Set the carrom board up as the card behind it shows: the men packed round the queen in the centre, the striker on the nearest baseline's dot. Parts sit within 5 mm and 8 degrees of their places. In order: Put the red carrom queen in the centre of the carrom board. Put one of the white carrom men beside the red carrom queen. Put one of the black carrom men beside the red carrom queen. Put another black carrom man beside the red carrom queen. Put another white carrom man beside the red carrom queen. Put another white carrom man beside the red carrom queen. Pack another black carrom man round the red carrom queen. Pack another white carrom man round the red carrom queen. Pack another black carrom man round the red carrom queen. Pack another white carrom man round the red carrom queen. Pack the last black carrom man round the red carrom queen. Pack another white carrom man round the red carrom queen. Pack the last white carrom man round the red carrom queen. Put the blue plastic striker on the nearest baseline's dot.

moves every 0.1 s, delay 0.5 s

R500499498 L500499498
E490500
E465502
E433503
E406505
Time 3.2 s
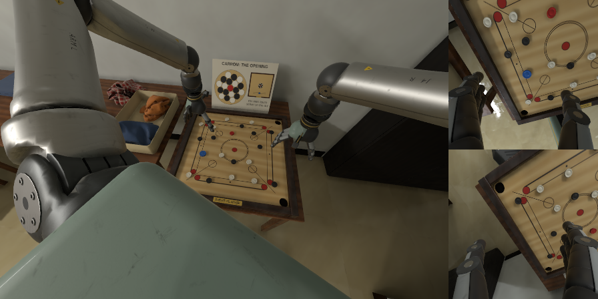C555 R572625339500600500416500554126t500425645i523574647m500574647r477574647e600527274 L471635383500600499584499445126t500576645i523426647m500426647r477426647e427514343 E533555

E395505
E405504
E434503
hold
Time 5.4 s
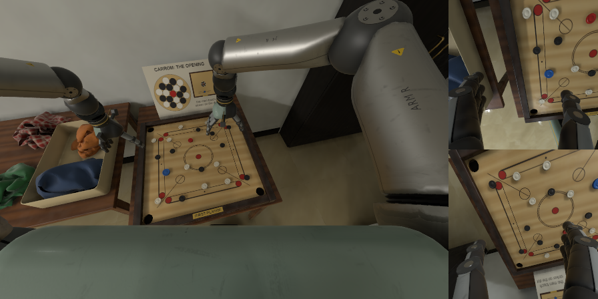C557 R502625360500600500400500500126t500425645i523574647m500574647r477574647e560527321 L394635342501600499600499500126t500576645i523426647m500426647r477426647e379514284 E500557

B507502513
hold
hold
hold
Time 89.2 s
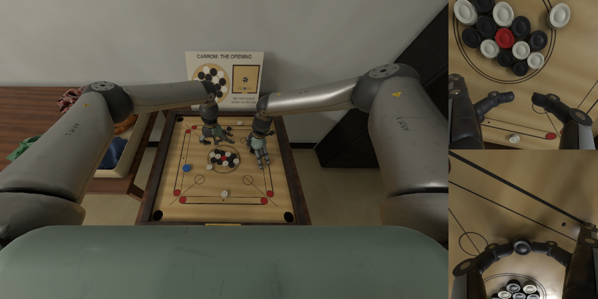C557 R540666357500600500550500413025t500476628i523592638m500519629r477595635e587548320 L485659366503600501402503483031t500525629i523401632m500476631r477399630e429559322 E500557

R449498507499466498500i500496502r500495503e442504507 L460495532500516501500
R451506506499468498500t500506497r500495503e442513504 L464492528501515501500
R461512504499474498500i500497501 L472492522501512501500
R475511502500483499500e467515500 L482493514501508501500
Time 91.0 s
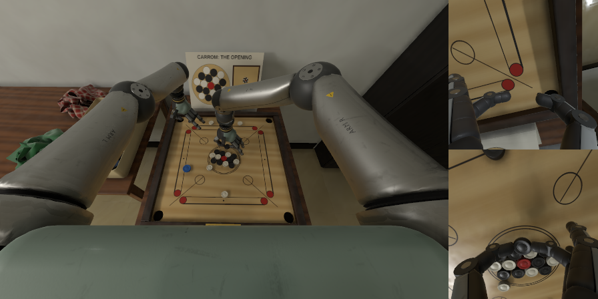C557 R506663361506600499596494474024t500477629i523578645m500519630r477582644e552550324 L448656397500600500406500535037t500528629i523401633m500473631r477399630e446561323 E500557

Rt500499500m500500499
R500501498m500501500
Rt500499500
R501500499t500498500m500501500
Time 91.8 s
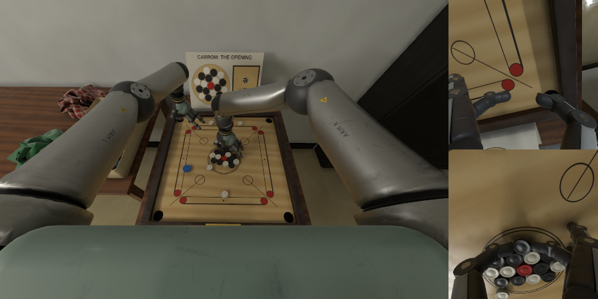C557 R505668360507600499596493474026t500476629i523579644m500520630r477582644e550554323 L448656397500600500406500535037t500529629i523401633m500473631r477399630e446561323 E500557

R493478489500502501500i500513491r500512491
R486482481501503501500i500511491r500510492
R479487472501505502500i500507494r500504496
R472494463500507502500i500505496r500507494
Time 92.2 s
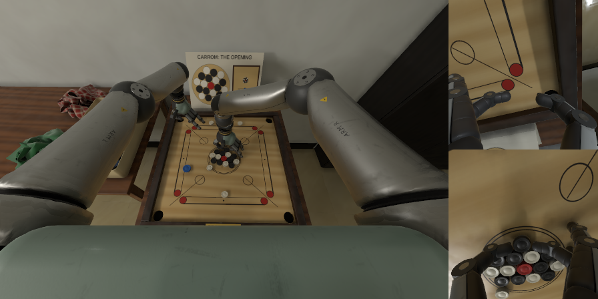C557 R506666360506600499596493474033t500473629i523582643m500524630r477584642e551552323 L448656397500600500406500535037t500528629i523401633m500473631r477399630e446561323 E500557

R467501459500508503500i500503498r500507494
R469508461501507503500m500501501
R475512468501505502500r500502498
R483512477500504501500
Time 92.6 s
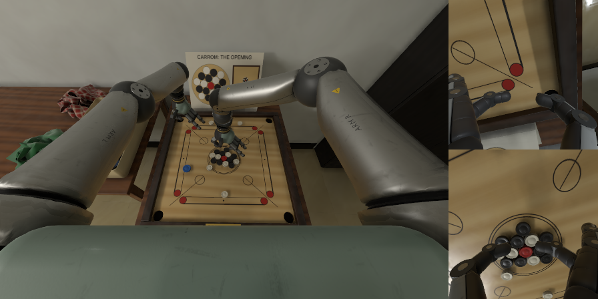C557 R501658354505600500595495470036t500472629i523598632m500526630r477597634e553547324 L448656397500600500406500535037t500528629i523401633m500473631r477399630e446561323 E500557

R491507486500502501500
R496503493500501501500
hold
R501499499
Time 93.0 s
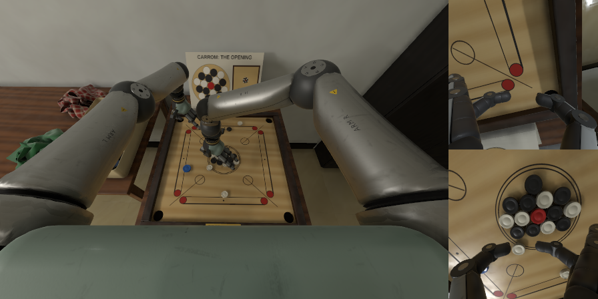C557 R487660338501600500592499460037t500472629i523603629m500526630r477603629e548552323 L448656397500600500406500535037t500528629i523401633m500473631r477399630e446561323 E500557

hold
hold
hold
R501507500
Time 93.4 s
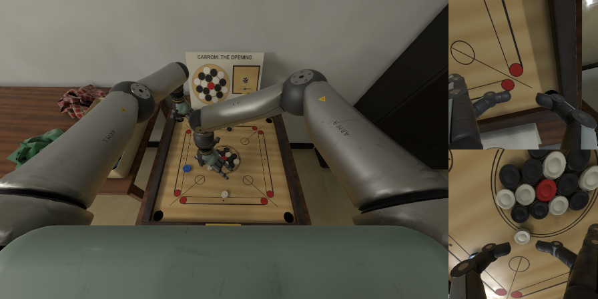C557 R484663333500600500590500457037t500472629i523603629m500527631r477602629e546554323 L448656397500600500406500535037t500529629i523401633m500473631r477399630e446561323 E500557

R501514501
R501514500
R501510499t500502500m500498500
R500505498t500506500m500494500
R500502499t500509500m500491500
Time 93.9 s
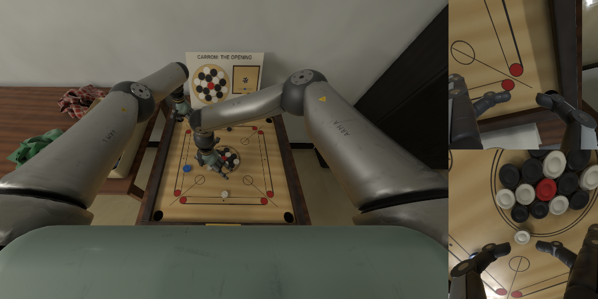C557 R484663333500600500590500457037t500472629i523603629m500527631r477602629e546555323 L448656397500600500406500535037t500528629i523401633m500473631r477399630e446561323 E500557

Rt500509500m500495500
Rt500497500m500499500
Rt500498499m500496498r500499501
Rt500500498i500497503m500492496r500495505
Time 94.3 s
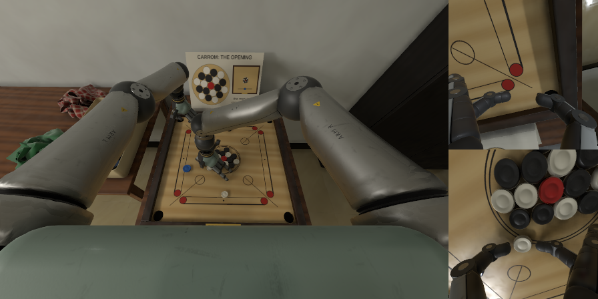C557 R484669333500600500590500457036t500473629i523603629m500526631r477602629e545558322 L448656397500600500406500535037t500528629i523401633m500473631r477399630e446561323 E500557

R501499499t500503498i500493506m500491496r500494505
R501497499t500504498i500492506m500493497r500494505
R501491499t500506498i500493506m500493498r500492506
R501486500i500494505r500494505
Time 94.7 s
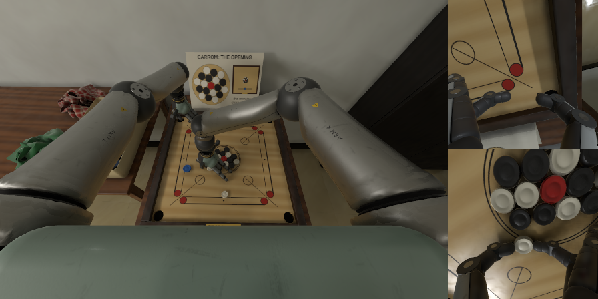C557 R484669333500600500590500457028t500477629i523603629m500522631r477602629e545558322 L448656397500600500406500535037t500529629i523401633m500473631r477399630e446561323 E500557

R502481504501497500500t500506498i500493504r500496503
R505478510500493500500t500506497m500493498
R510480520499487499500
R514485531499480498500
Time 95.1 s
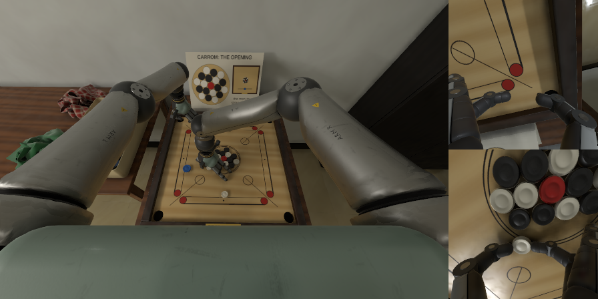C557 R484668333500600500590500457025t500476629i523596635m500518629r477595635e546557323 L448656397500600500406500535037t500529629i523401633m500473631r477399630e446561323 E500557

R517492542500473497500
R519498547500470497500
R519505544500472497500
R515512536501477498500e487514498
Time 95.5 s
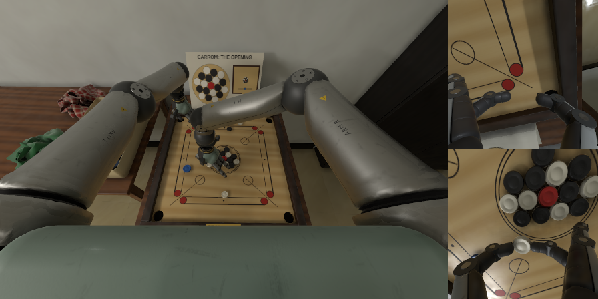C557 R485660337500600500593500464024t500476629i523585642m500518630r477590640e548550323 L448656397500600500406500535037t500528629i523401633m500473631r477399630e446561323 E500557

R510512523501485499500e492519498
R507508513501491499500e495518499
R504503505501495500500e498510500
R502501500
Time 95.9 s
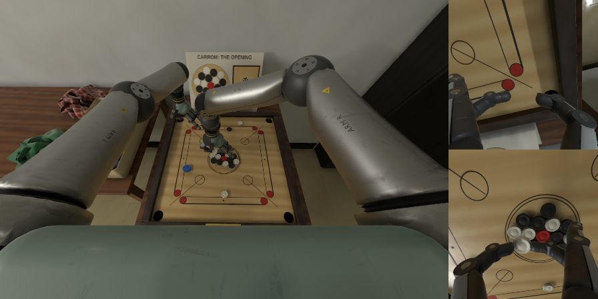C557 R493658356505600500600495504024t500477629i523583643m500518630r477590640e543547322 L448656397500600500406500535037t500528629i523401633m500473631r477399630e446561323 E500557

hold
hold
hold
hold
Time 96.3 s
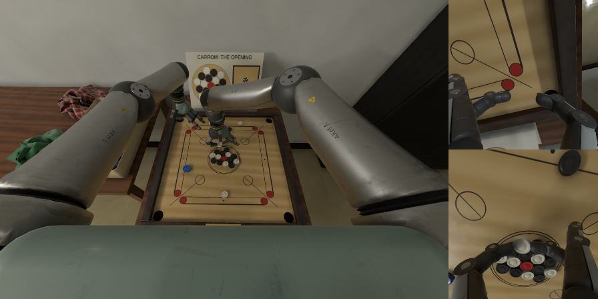C557 R497662365506600502597493525024t500477629i523583644m500518630r477590640e542553322 L448656397500600500406500535037t500528629i523401633m500473631r477399630e446561323 E500557

hold
hold
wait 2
R502504499
R502509499
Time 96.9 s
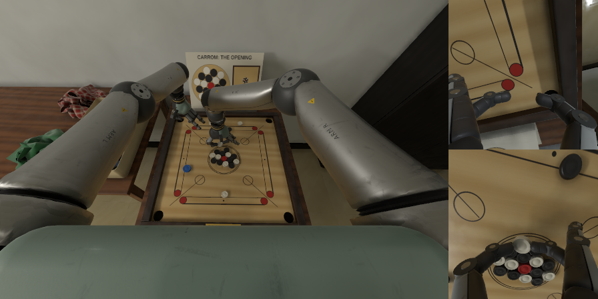C557 R497663365506600502597494525024t500477629i523583644m500518630r477590640e542553322 L448656397500600500406500535037t500528629i523401633m500473631r477399630e446561323 E500557

R502510498e497514499
R501508497t500505498i500504497m500495499r500499500e499515499
R501505497t500502499i500502499m500498499r500499500
R501502499t500499500i500501500m500501500r500501500
Rr500500501
R501500498t500498500i500499501m500501500r500498501
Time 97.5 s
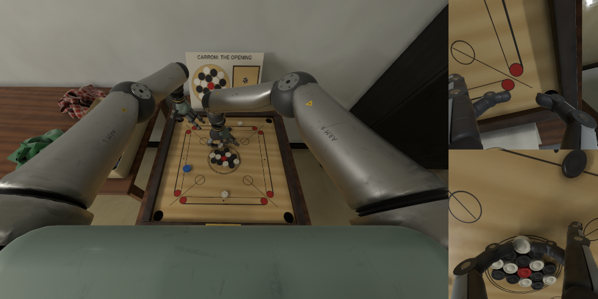C557 R497666365506600502597494525024t500477629i523583644m500518630r477590640e542556322 L448656397500600500406500535037t500528629i523401633m500473631r477399630e446561323 E500557

Rm500501500r500501500
R501500500t500496500i500501499m500504500r500503498
R499499505t500496500i500507496m500506500r500509494
R497500510500500501500t500504500i500520485m500498500r500516488
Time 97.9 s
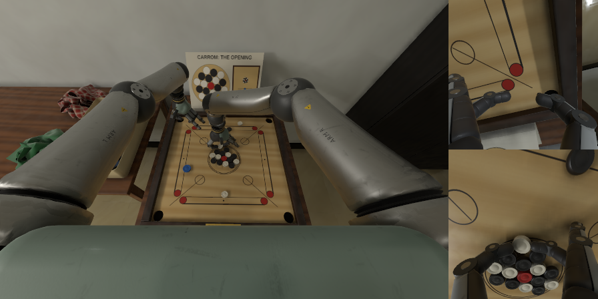C557 R497668365506600502597494525026t500476629i523584643m500520630r477589640e542558322 L448656397500600500406500535037t500528629i523401633m500473631r477399630e446561323 E500557

R496501512499500503500t500508500i500519486m500495500
R497501510499500504500t500507500m500495500
R499500506t500505500m500495500
Rm500496500
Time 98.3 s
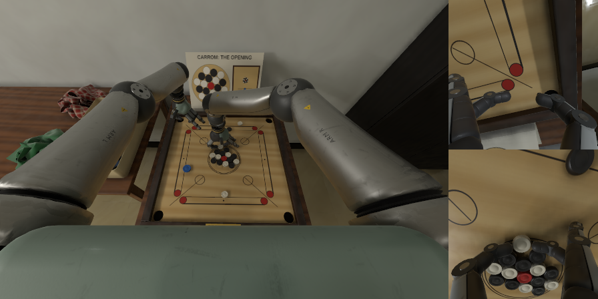C557 R497668366506600502597493525032t500473629i523584643m500523631r477590639e541558321 L448656397500600500406500535037t500528629i523401633m500473631r477399630e446561323 E500557

R501499498t500502500
R502499496t500503500
R503499491t500500499i500499500m500497499r500501499
R504499486t500502498i500497502m500494497r500499501
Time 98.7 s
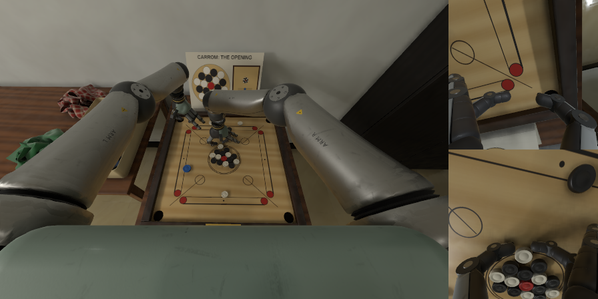C557 R495669371503600501597497525021t500480629i523602630m500518631r477600631e538560320 L448656397500600500406500535037t500528629i523401633m500473631r477399630e446561323 E500557

R504499488t500499500i500500499m500500501r500502498
R503499493t500501500i500502499m500502501
Rt500501501i500502499
R500498499r500503497
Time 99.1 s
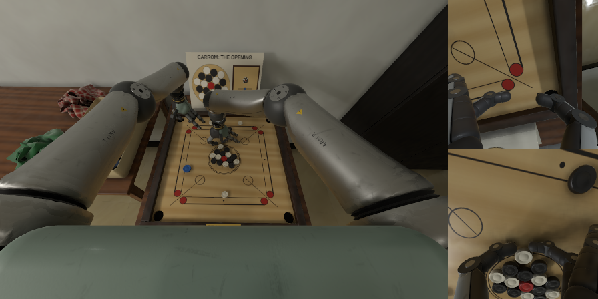C557 R496669369503600501597497525015t500482629i523602630m500515630r477601631e540560321 L448656397500600500406500535037t500528629i523401633m500473631r477399630e446561323 E500557

R500492501t500501500
R500484504t500499500m500502500
R502479506501501501500t500495500m500505500
R504477509502503501500t500492500m500509500
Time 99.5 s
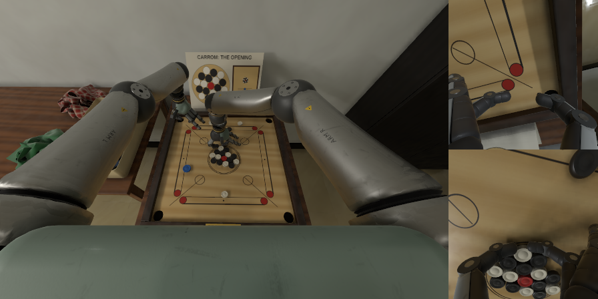C557 R497669366502600502597497525015t500482629i523603629m500514630r477600631e543559322 L448656397500600500406500535037t500528629i523401633m500473631r477399630e446561323 E500557

R510481517505507502500t500490500m500510500
R514485526508510502500
R518493535510513503500
R520500541512515503500
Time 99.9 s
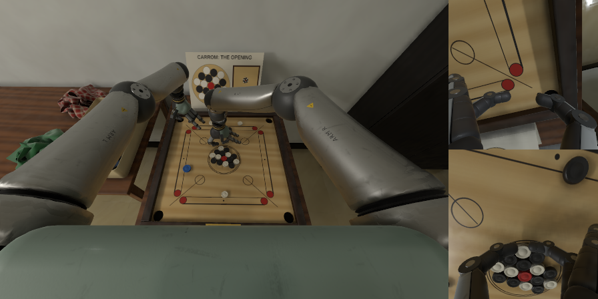C557 R497663368502600502597498525017t500482629i523603629m500517631r477600631e544555322 L448656397500600500406500535037t500528629i523401633m500473631r477399630e446561323 E500557

R519509537511514501500
R515513530510512501500
R509511520508508501500
R506507511505505500500
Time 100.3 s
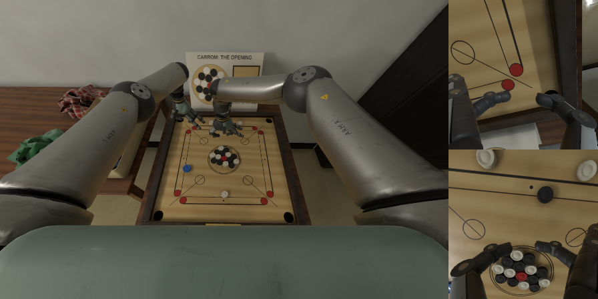C557 R502657380500599513599499510035t500473629i523603629m500526631r477600631e549552323 L448656397500600500406500535037t500528629i523401633m500473631r477399630e446561323 E500557

R503503504
hold
hold
hold
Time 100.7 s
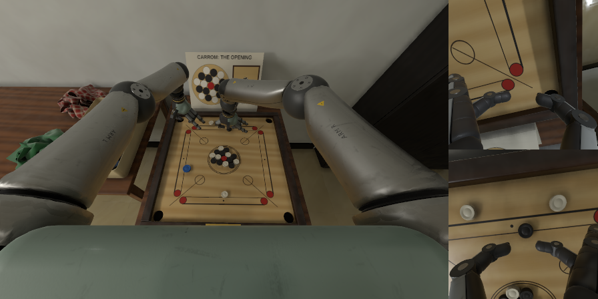C557 R508662394501596526600501492037t500472629i523603629m500527631r477600631e549558323 L448656397500600500406500535037t500528629i523401633m500473631r477399630e446561323 E500557

hold
R501506499
R502513500
R501513499
R501509498t500503500m500498500r500502498
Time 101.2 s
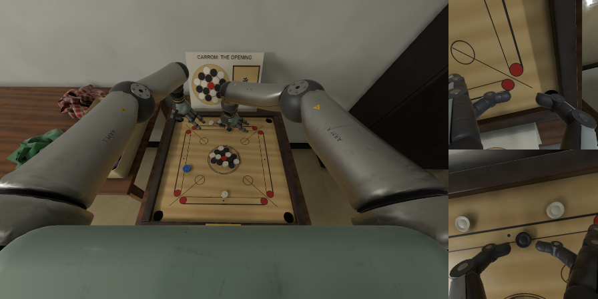C557 R509663396502596528600501491037t500472629i523603629m500527631r477600631e548559322 L448656397500600500406500535037t500528629i523401633m500473631r477399630e446561323 E500557

R501505498t500507500m500495500
R501503498t500506500m500491500
Rm500495500
R501502498m500495500r500501499
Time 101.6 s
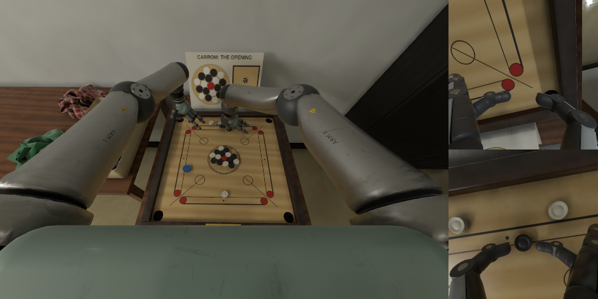C557 R509667396502596528600500491037t500472629i523603629m500527631r477600631e546563322 L448656397500600500406500535037t500528629i523401633m500473631r477399630e446561323 E500557

Rt500498499m500498499
Rt500499499i500499501m500495498r500499500
R501501498t500500499i500496503r500497503
R501499498t500503499i500495504m500494498r500495504
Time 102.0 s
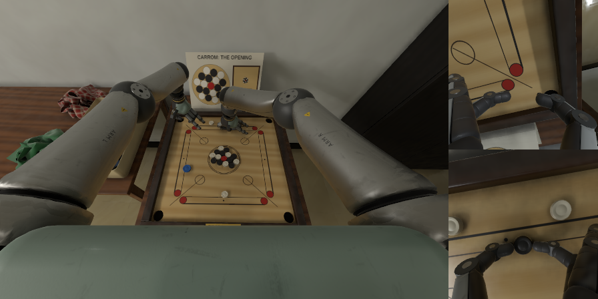C557 R509668397503596528600499491026t500477629i523603629m500520631r477602630e545564321 L448656397500600500406500535037t500528629i523401633m500473631r477399630e446561323 E500557

R501493498t500504499i500495504m500496499r500495504
R501487497i500494505m500495499r500494505
R500481494t500505498i500494505m500494498r500494505
R499477488t500504499i500493505m500495499r500494505
R497477478500501499500t500503499i500498501m500496499r500496503
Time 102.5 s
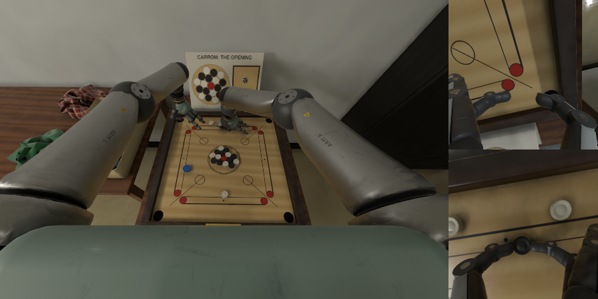C557 R509668396503596528600499491024t500476628i523600632m500518630r477601630e545564321 L448656397500600500406500535037t500529629i523401633m500473631r477399630e446561323 E500557

R496482468500502498500i500501499m500496498r500499500
R493489458500502498500i500499500r500501499
R492496450499502498500i500497502m500494497r500499500
R491500447499502498500t500504498i500495503r500495503
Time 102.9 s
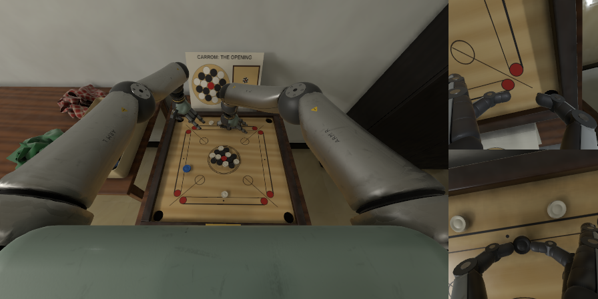C557 R509662395502596528600500491024t500477629i523594637m500518631r477595636e551557323 L448656397500600500406500535037t500528629i523401633m500473631r477399630e446561323 E500557

R491499448499502498500i500493504m500493496r500493504
R491499447499502497500t500505498m500492496r500493504
R490500447499502497500t500506498i500494503m500491496r500493504
R490505447499502497500i500494503r500493504
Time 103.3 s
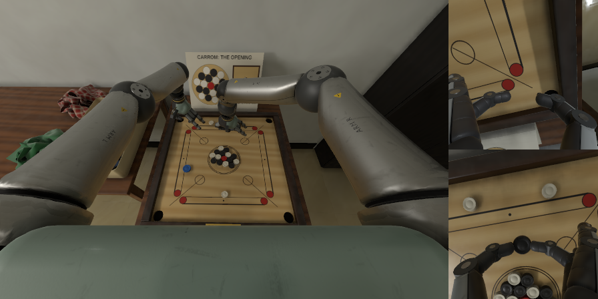C557 R506656379505596528599498488024t500477629i523591638m500518631r477593637e558551324 L448656397500600500406500535037t500528629i523401633m500473631r477399630e446561323 E500557

R491509449r500494503e482503499
R493512456500501498500t500505497i500496502m500492496e477499498
R495512464499502498500
R496509475r500498500
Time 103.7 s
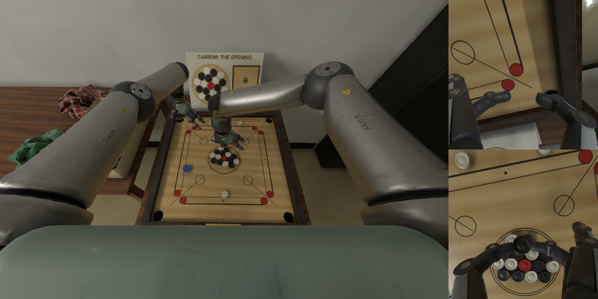C557 R502656356509596527599494485024t500477629i523584642m500518631r477585641e557551324 L448656397500600500406500535037t500528629i523401633m500473631r477399630e446561323 E500557

R498506484t500503499i500501500m500495498r500500499
R499502493500500499500i500504498m500496498r500505498
R500500498i500506497r500508497
Ri500507496r500507497
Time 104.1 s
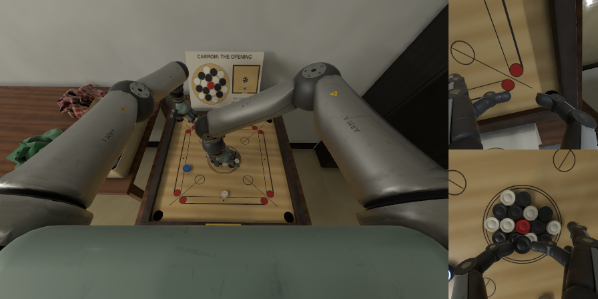C557 R499660336513595527598491483024t500477629i523579645m500518631r477579645e548552323 L448655397500600500406500535037t500528629i523401633m500473631r477399630e446560323 E500557

Rr500504498
hold
Ri500503498r500502498
hold
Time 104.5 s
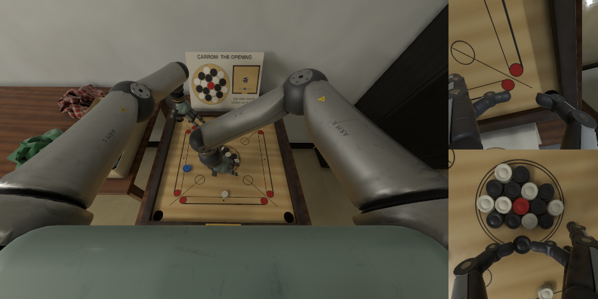C557 R497663331514595526598490482024t500477629i523580644m500518631r477581643e546553323 L448655397500600500406500535037t500528629i523401633m500473631r477399630e446561323 E500557

hold
R502504502
R503509505
R503510505
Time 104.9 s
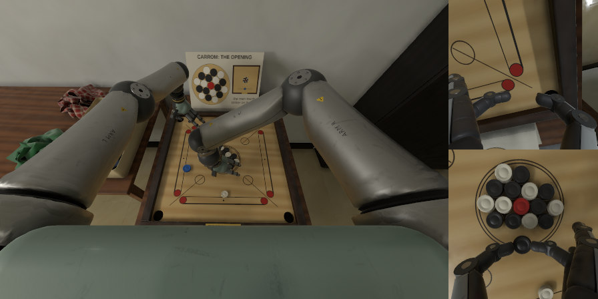C557 R498663331515595526598490482024t500477629i523587641m500518631r477586641e546554323 L448655397500600500406500535037t500528629i523401633m500473631r477399630e446561323 E500557

R501508504t500502499m500497499r500501500
R501505502t500501500m500499500r500501500
R501502500t500499500m500501500r500499500
R501501500r500499500
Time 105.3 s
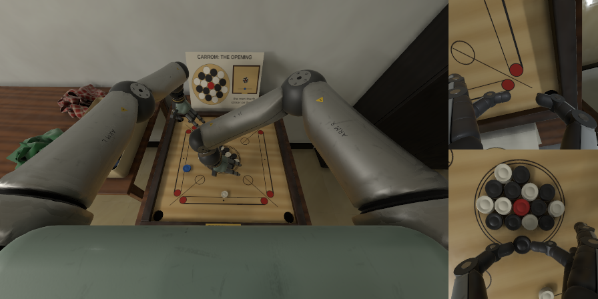C557 R498665332515595526598490482024t500477629i523588640m500518631r477587640e546555323 L448655397500600500406500535037t500528629i523401633m500473631r477399630e446561323 E500557

Rt500498500m500502500
R501499499t500498500
R500497499t500496500m500504500
R500492499t500494500i500505497m500507500r500505497
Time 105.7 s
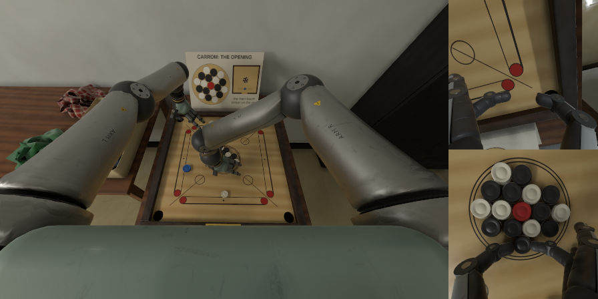C557 R498667333515595526598490482024t500477629i523588640m500518631r477588640e546556323 L448655397500600500406500535037t500528629i523401633m500473631r477399630e446561323 E500557

R501486497t500496500i500509494r500510494 L502499497
R502481493499500501500t500498500i500510493r500511493 L506500498501500499500
R502479488497500502500i500509493r500509493e506480502 L512502499503500499500
R504481478495501503500i500506495m500500499r500506495e506477501 L523504502505500498500
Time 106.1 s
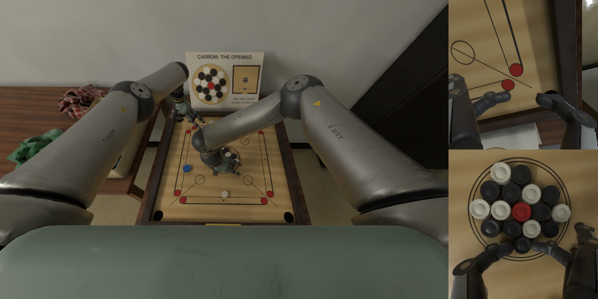C557 R498667334515595526598490482028t500475629i523588640m500521631r477587639e546556323 L448655397500600500406500535037t500528629i523401633m500473631r477399630e446561323 E500557

R505486466493501504500t500501500i500504497e513486502 L535506505508500497500e506504499
R507495456490500506500e521500502 L547505508510501497500e501500500
R508503449488500507500i500501499r500501499 L553503510512500496500e499501501
R507509454490501506500 L548507510511500496500e510509498
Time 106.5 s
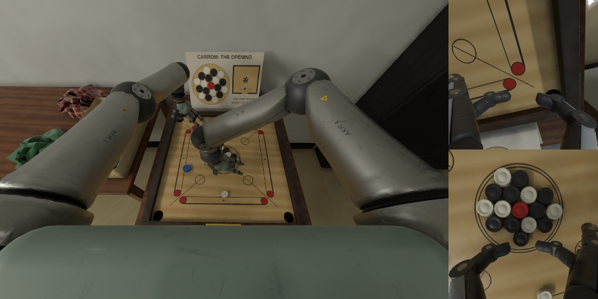C557 R499660331513596524598491482038t500471629i523598633m500527631r477598633e548550323 L450656398501600502406500535037t500528629i523401633m500473631r477399630e446561323 E500557

R505513461491501505500e520523500 L541513509509500496500
R504513473493500503500i500503497e516524499 L528512505507500498500
R502508484496500502500i500503497 L517507503505500498500
R501503492i500503497 L506502500
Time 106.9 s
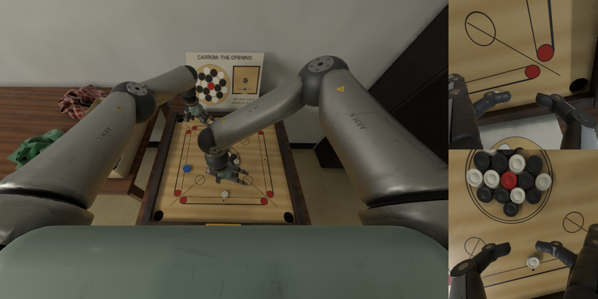C557 R501658313505599511598497482037t500472629i523602629m500526630r477602630e556548324 L469659403506599516406500535037t500528629i523401633m500473631r477399630e446561323 E500557

L501500498
Ri500503498
hold
Ri500503497
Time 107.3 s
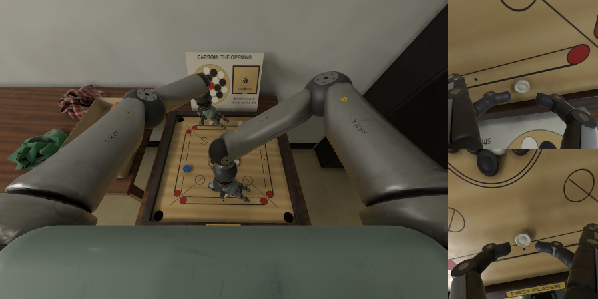C557 R502663300500600501598500482037t500472629i523600632m500526630r477602629e561557324 L482664407509596526406500535037t500528629i523401633m500473631r477399630e451566322 E500557

hold
hold
hold
hold
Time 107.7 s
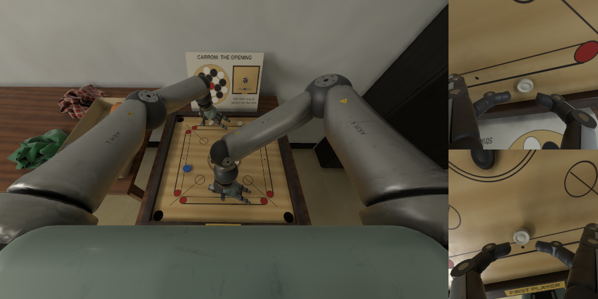C557 R503663300500600501598500482037t500472629i523601631m500526630r477602629e562557324 L483664407510596526406500535037t500528629i523401633m500473631r477399630e452566322 E500557

R499500500 L499498496
hold
R499500499
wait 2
R500507499
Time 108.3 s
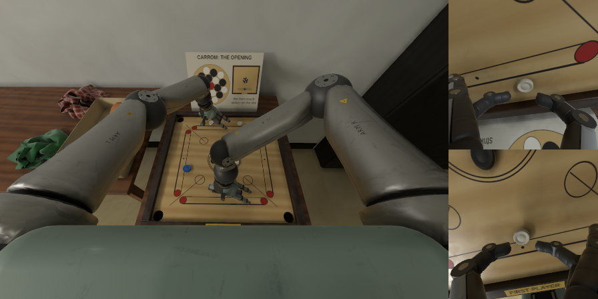C557 R503663300500600501598500482037t500472629i523602629m500526630r477602629e562557324 L483664407510596526406500535037t500528629i523401633m500473631r477399630e451566322 E500557

R500514500
R500514500
R500509499t500502500m500499500
R500505499t500505500m500495500
